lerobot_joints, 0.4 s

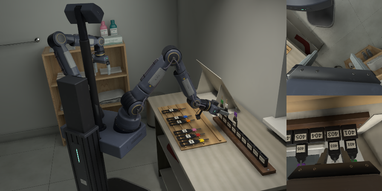R joints 28 30 -26 114 -6 -39 3, 427 -607 109, 62 -62 -48, 71 70 0, 39. L joints -2 0 3 107 -21 76 10, 357 266 272, 0 0 -100, 0 100 0, 110. Torso joints 505. Base. Camera -1050 -1055 955, 74 52 -43, 54 -84 -8
{"right_j1.pos": 28.0, "right_j2.pos": 29.9, "right_j3.pos": -26.3, "right_j4.pos": 114.4, "right_j5.pos": -5.8, "right_j6.pos": -38.7, "right_j7.pos": 2.6, "right_grip.pos": 36, "left_j1.pos": -1.5, "left_j2.pos": -0.3, "left_j3.pos": 2.5, "left_j4.pos": 107.3, "left_j5.pos": -20.6, "left_j6.pos": 75.5, "left_j7.pos": 9.7, "left_grip.pos": 100, "t1.pos": 505.0, "forward.pos": 0.0, "left.pos": 0.0, "turn_left.pos": 0.0}

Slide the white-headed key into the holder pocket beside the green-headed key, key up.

{"right_j1.pos": 27.9, "right_j2.pos": 29.8, "right_j3.pos": -26.2, "right_j4.pos": 114.2, "right_j5.pos": -5.9, "right_j6.pos": -37.9, "right_j7.pos": 2.8, "right_grip.pos": 49, "left_j1.pos": -1.5, "left_j2.pos": -0.3, "left_j3.pos": 2.5, "left_j4.pos": 107.2, "left_j5.pos": -20.6, "left_j6.pos": 75.5, "left_j7.pos": 9.7, "left_grip.pos": 100, "t1.pos": 504.8, "forward.pos": -0.1, "left.pos": -0.1, "turn_left.pos": 0.0}
